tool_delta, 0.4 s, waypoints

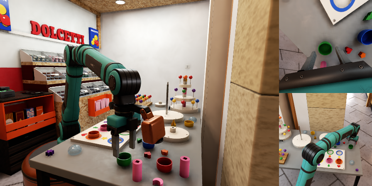R -47 267 508, 0 100 1, 65 0 76, 64. Camera 1101, 0 15 99, 100 -1 0

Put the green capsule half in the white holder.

R501499527500500500500
